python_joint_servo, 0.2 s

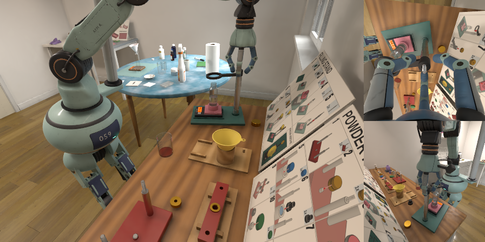R joints -34 40 57 -5 79 49, 514 340 206, -1 -2 -100, 97 -25 -1, 41, tips 0 -28 147, 25 14 147, -25 14 147. Torso joints 280. Base. Camera 766 -400 463, -50 69 -53, 83 56 -6
arm.servo_j([-0.595, 0.697, 0.988, -0.088, 1.371, 0.861])
arm.gripper.move(0.041)
arm.move_thumb(0.000, -0.028, 0.147)
arm.move_index(0.025, 0.014, 0.147)
arm.move_middle(-0.025, 0.014, 0.147)
torso.move(0.280)
base.move(0.000, 0.000, 0.000)

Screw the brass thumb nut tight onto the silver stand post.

arm.servo_j([-0.594, 0.683, 0.940, -0.087, 1.431, 0.856])
arm.move_index(0.025, 0.014, 0.146)
